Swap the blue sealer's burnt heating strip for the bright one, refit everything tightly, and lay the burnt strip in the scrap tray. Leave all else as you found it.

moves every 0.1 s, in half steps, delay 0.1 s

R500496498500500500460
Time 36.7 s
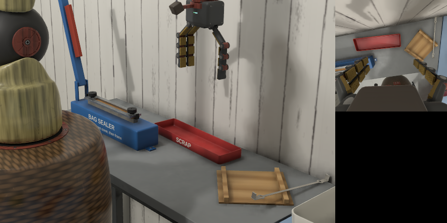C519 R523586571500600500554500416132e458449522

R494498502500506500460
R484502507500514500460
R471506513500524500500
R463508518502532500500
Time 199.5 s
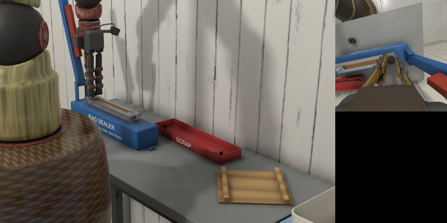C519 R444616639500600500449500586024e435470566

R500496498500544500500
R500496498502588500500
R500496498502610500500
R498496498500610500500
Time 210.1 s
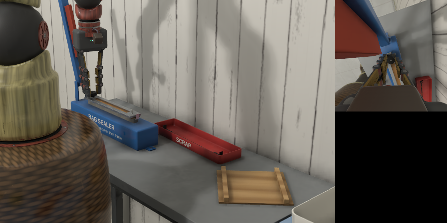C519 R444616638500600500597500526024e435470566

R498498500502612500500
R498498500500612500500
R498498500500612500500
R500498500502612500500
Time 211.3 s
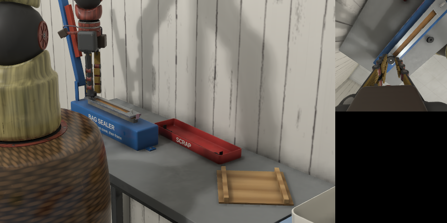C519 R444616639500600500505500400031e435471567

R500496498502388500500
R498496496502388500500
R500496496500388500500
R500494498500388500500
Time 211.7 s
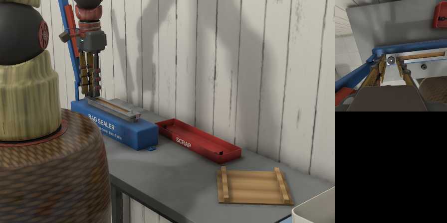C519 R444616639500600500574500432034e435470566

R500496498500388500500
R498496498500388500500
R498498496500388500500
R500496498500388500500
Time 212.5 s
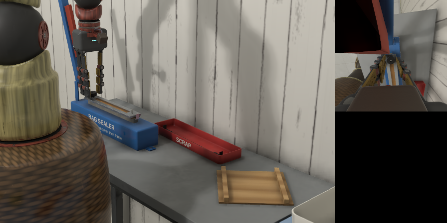C519 R444616639500600500568500574034e435470566

R500496498500388500500
R500496498500388500500
R500496496500388500483
R498496496500388500500
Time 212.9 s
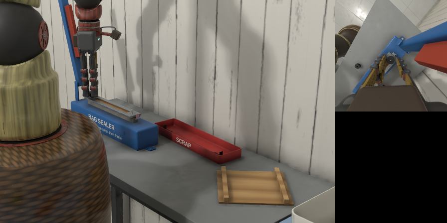C519 R444616639500600500506500600034e435470566

R500496498500396500500
R500496498500432500500
R500496498500472500500
hold
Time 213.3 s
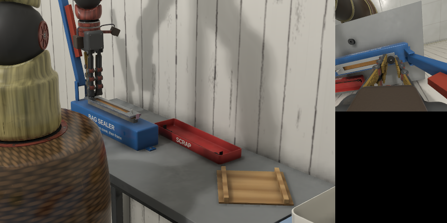C519 R444616639500600500449500586024e435470566

hold
hold
R498496496500500500490
hold
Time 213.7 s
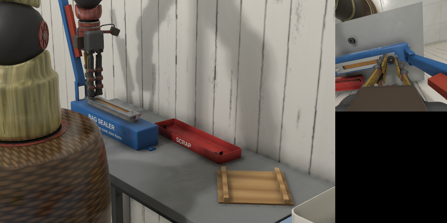C519 R444616639500600500449500586023e435470566

hold
R500496496500544500500
R500496498500590500500
R498496498500614500500
R498496498502614500500
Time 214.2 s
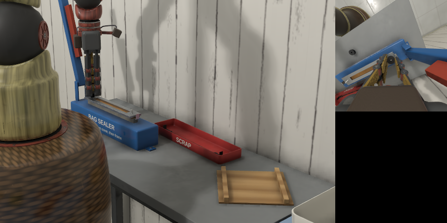C519 R444616639500600500495500600023e435470566

R498496498502614500500
R498496498500614500500
R498496498500614500500
R498496498502614500500
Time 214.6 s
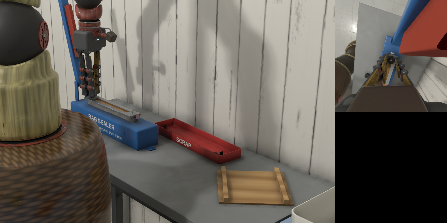C519 R444616638500600500560500580023e435470566

R498496500502614500500
R498496500502614498500
R498496500500614498500
R498496500500616498500
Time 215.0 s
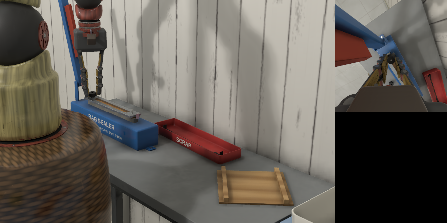C519 R444616638500600499600500503023e435470566

R500496500502616498500
R500496500502614498500
R500496500502614498500
R500496500502614498500
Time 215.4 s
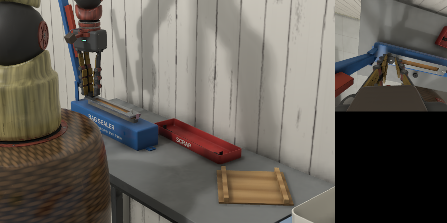C519 R444616638499600500578500437023e435470566

R500496500500614498500
R500496500500608498500
R502496500500570498500
R502496500500530498500
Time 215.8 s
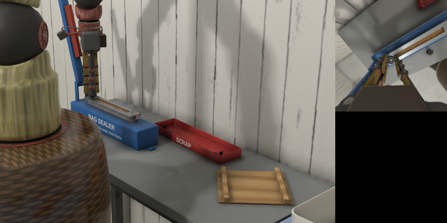C519 R444616638499600500510500401023e435470566

hold
hold
R500496498500500500500
hold
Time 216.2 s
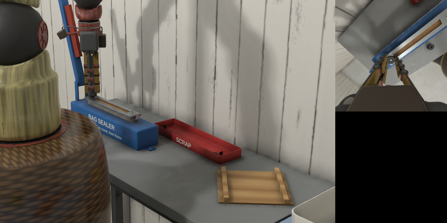C519 R444616638499600500507500400023e435470566

hold
hold
R500496498500500500500
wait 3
R500496498500500500511
hold
hold
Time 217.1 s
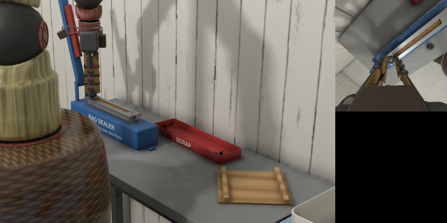C519 R444616638499600500506500400023e435470566

hold
hold
hold
hold
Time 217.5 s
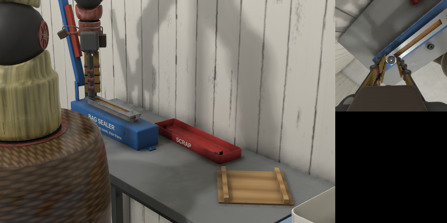C519 R444616639499600500506500400034e435470566

R498496496500472498500
R500496498500434498500
R500496500500408500500
R502496500500400500500
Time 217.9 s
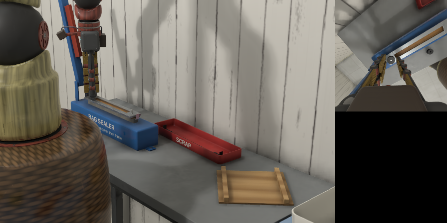C519 R444616639500600500534500406034e435470566

R502498498500398500500
R500498496500398500500
R498496496500400500500
R498496496500400500500
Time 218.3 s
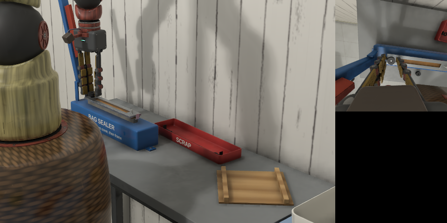C519 R444616639500600500583500444034e435471566

R500496498500398500500
R500496498500398500500
R500496498500400500500
R498496496500400500500
